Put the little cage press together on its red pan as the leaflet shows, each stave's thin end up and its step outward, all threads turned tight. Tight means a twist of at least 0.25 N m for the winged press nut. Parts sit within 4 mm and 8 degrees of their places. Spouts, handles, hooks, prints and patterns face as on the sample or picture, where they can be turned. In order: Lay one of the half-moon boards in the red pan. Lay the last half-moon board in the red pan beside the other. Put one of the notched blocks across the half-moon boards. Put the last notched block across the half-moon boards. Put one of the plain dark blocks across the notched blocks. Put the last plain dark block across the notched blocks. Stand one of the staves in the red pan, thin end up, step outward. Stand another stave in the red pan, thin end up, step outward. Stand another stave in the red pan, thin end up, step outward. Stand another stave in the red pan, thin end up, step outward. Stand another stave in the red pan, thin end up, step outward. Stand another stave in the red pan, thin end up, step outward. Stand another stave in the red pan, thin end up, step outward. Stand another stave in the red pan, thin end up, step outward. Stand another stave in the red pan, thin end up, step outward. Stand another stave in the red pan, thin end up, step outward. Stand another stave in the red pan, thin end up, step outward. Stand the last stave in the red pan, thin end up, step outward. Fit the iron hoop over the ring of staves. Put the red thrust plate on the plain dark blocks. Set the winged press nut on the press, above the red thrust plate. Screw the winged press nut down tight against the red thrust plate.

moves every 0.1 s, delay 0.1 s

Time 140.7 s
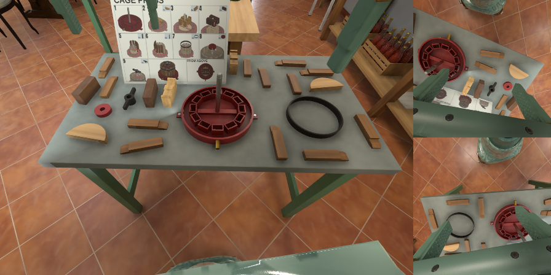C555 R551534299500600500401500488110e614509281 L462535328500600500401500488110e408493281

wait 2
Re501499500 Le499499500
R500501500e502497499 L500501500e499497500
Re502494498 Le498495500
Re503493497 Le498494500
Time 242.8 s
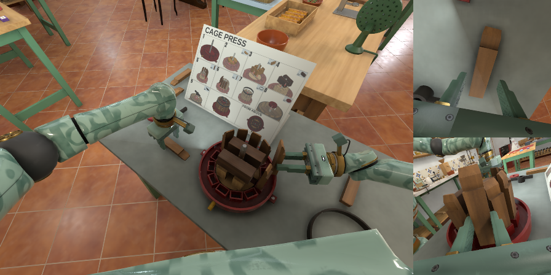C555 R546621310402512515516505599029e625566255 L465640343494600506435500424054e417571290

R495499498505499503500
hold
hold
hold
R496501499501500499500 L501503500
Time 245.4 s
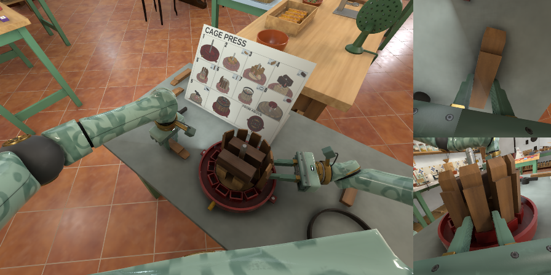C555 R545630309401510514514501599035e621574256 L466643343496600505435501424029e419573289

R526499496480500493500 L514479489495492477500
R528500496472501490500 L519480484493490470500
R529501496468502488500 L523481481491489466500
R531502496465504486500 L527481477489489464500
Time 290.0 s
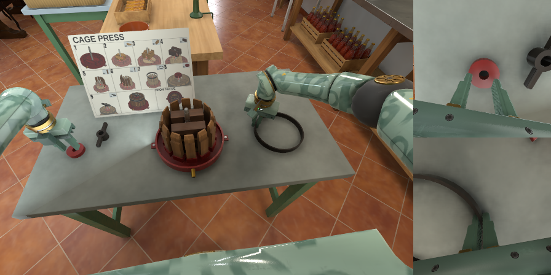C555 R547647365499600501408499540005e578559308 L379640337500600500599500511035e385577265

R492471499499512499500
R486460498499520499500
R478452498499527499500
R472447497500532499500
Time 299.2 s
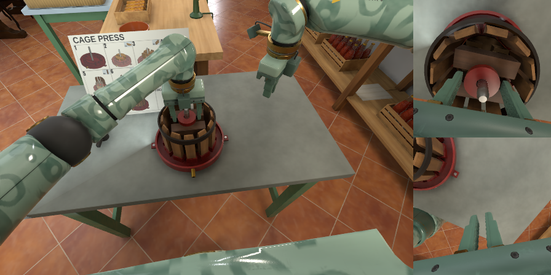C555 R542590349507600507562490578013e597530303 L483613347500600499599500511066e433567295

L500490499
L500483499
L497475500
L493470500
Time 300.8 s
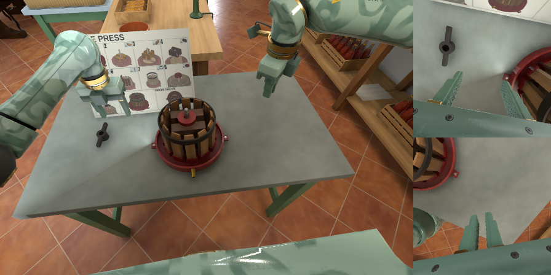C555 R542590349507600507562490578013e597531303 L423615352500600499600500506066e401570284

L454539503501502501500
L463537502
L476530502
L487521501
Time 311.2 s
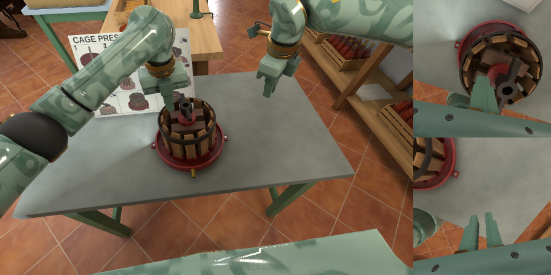C555 R542590349507600507562490578013e597530303 L472601347501600499596500527000e426564295

L519500529
L533499525
L543499510
L548499491
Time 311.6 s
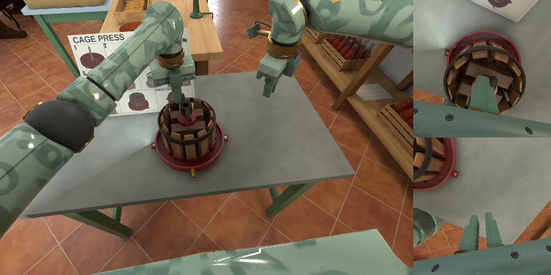C555 R542590349507600507562490578013e597530303 L481602357501600498596500527000e444557298

L538500471
L519500455
L493501452
L469501460e444515493
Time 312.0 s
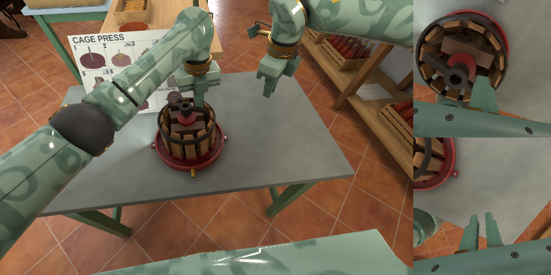C555 R542590349507600507562490578013e597530303 L493602346500600499596500527000e444563295

L455502479e444502495
L450502503
L460501528
L479500546
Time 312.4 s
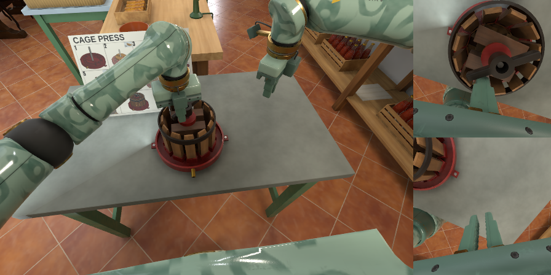C555 R542590349507600507562490578013e597530303 L478603338501600500596499526000e424567294

L504500548
L528500540
L543500520
L550499496
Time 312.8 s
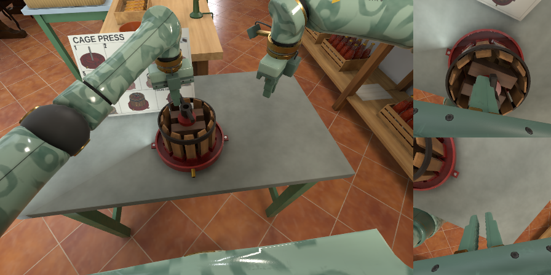C555 R542590349507600507562490578013e597530303 L477604356501600497596500527000e438560297

L540500474
L523500457
L498501452
L473501458
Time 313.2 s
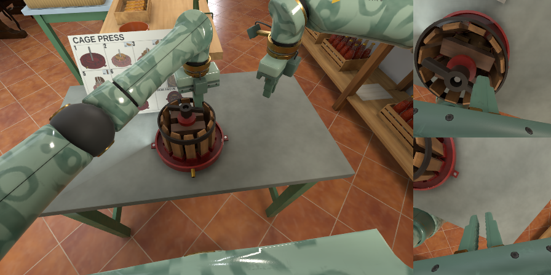C555 R542590349507600507562490578013e597530303 L493604345501600499596499526000e440566295

L457502476
L449502499e454499495
L457501524e478491501
L474500544
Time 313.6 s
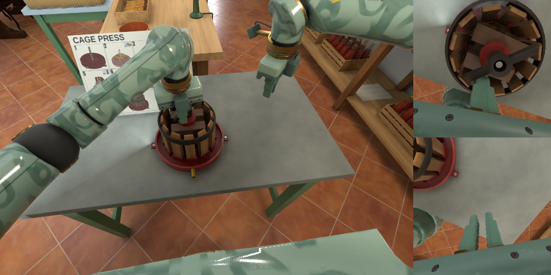C555 R542590349507600507562490578013e597530303 L479604338501600500596499526000e425569293

L499500549
L524500543
L542500524
L550500500
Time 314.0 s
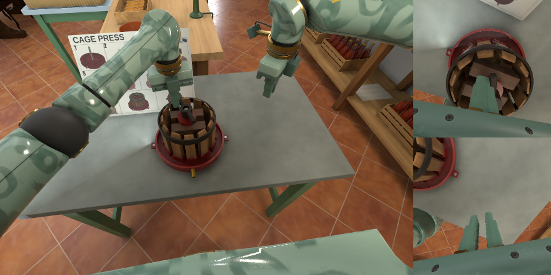C555 R542590349507600507562490578013e597530303 L477605355501600498596500527000e437561297

L543500477
L526500459
L501501452
L476501455
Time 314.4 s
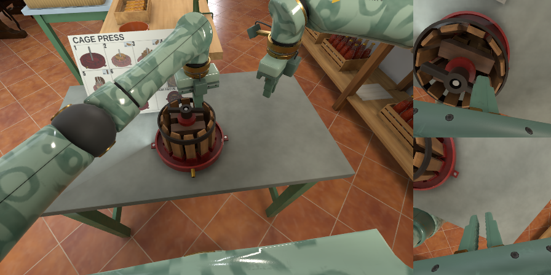C555 R542590349507600507562490578013e597530303 L493605348500600499596500526000e445563295

L458502472
L450502496
L456501521
L472500541
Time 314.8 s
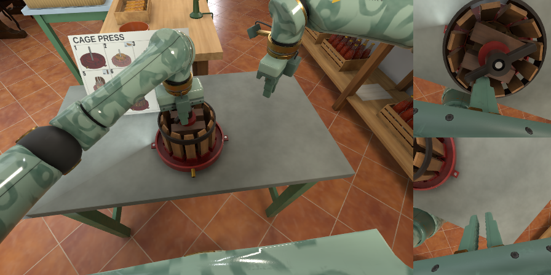C555 R542590349507600507562490578013e597530303 L477606339501600500596499526000e425570292

L496500548
L521500545
L539500527
L549500504
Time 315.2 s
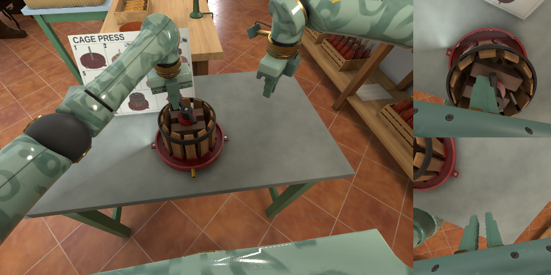C555 R542590349507600507562490578013e597530303 L478607356501600497596500527000e443560296

L544500481
L530500461
L508501453
L487501456
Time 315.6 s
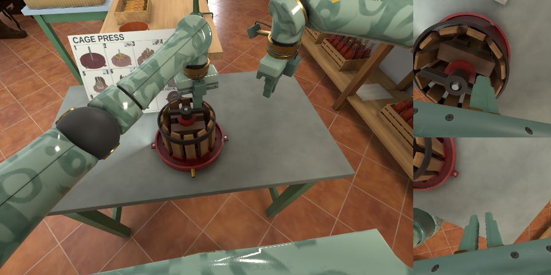C555 R542590349507600507562490578013e597530303 L492607349500600499596500527000e446564295

L473501468e453510495
L469501482e458500498
L472501494
L480500501
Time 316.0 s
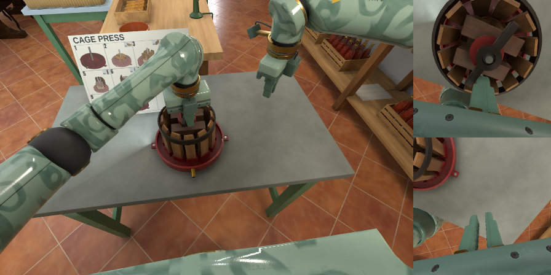C555 R542590349507600507562490578013e597530303 L485607336501600500596499527000e430571292

L488499503
L495499502
hold
hold
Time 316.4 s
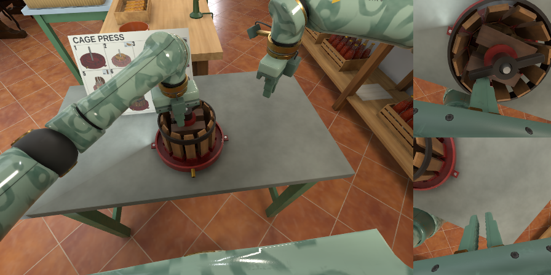C555 R542590349507600507562490578013e597530303 L479607337501600499596499526000e425571292

L497500501
L495500502500500501500
L492500504
L491500506499500501500
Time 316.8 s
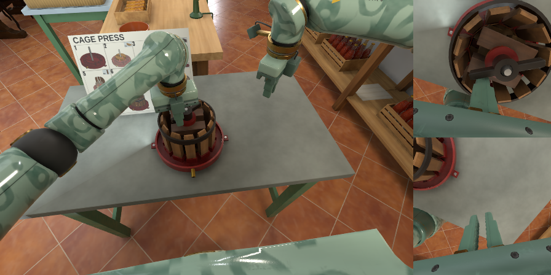C555 R542590349507600507562490578013e597530303 L478608337500600499596500526000e425571292

L491500507
L492500506
L494500505
L495499505
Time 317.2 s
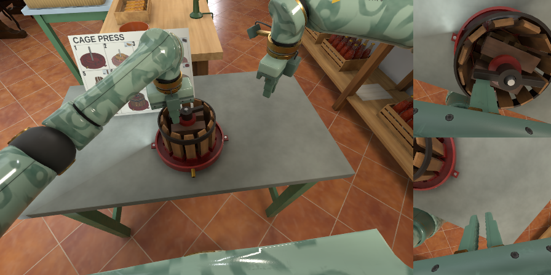C555 R542590349507600507562490578013e597530303 L475608340500600498596501526000e425570292

L496499505
L497499504
L497500504
L497500504
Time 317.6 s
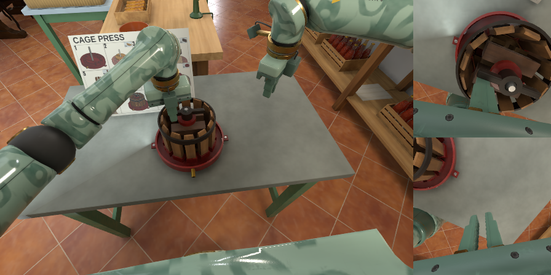C555 R542590349507600507562490578013e597530303 L473608342500600498596501526000e425570292

hold
hold
L499497500
L500492498
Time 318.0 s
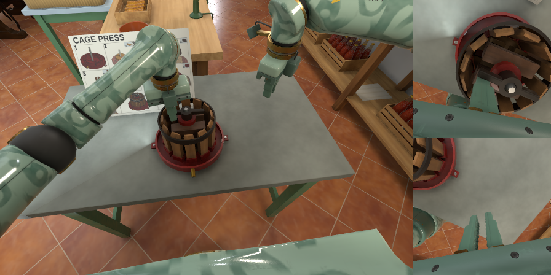C555 R542590349507600507562490578013e597530303 L473608343500600497596501526000e425570293

L501482497
L503475496
L502474497e492477508
L501478498e492479507
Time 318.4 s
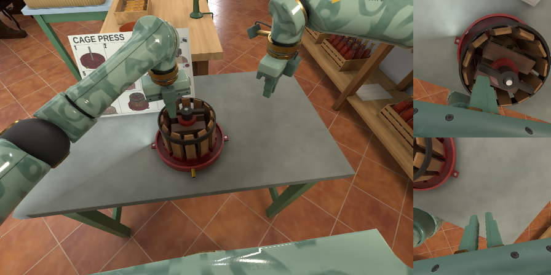C555 R542590349507600507562490578013e597530303 L473602341500600498596501527000e423566294

L500488499e495488503
hold
hold
hold
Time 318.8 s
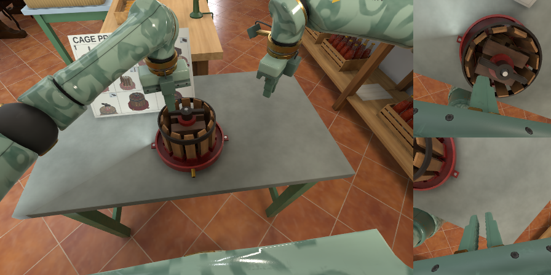C555 R542590349507600507562490578013e597530303 L474596341499600498596501527000e421560296

R500500499500500500540 L492496497500500500540
R500500499500500500540 L482493493500500500540
R500499499500500500540 L467489487500500500540
R499499500500500500531 L455487482500500500540
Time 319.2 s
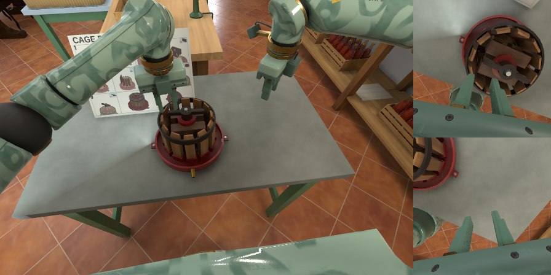C555 R542590349507600507562490578053e597530303 L469594339500600498596501527052e414558294

L446487479e445486480
L443491478
L442494478
L445496479
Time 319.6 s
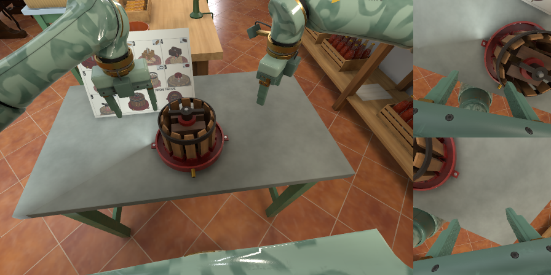C555 R542590349507600507562490578080e597530303 L450590333500600499596501527080e397555288

R500499499 L457497483
L470498488
L485499494
hold
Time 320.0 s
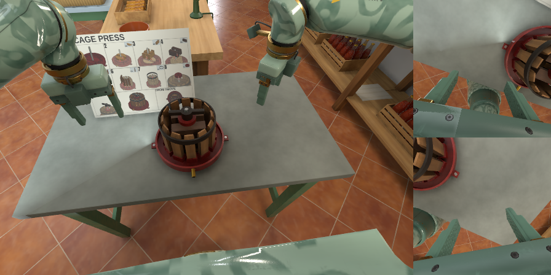C555 R542590349507600507562490578080e597530303 L431589326500600499596500527080e382554277

hold
hold
hold
hold
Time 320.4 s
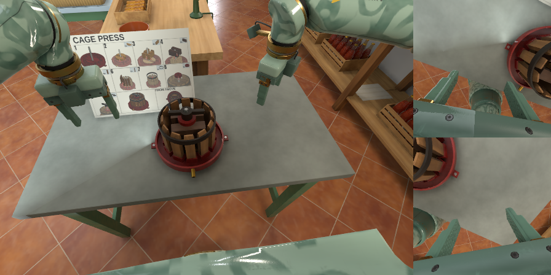C555 R542590349507600507562490578080e597530303 L430589326500600498596501527080e382553277

hold
hold
hold
hold
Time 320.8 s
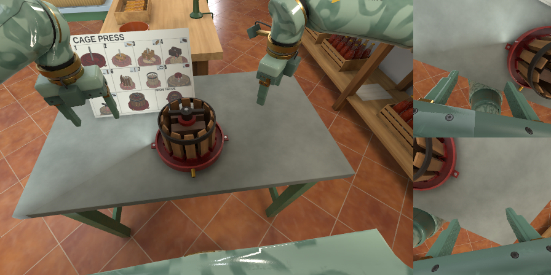C555 R542590349507600507562490578080e597530303 L430589326500600498596501527080e382553277

done
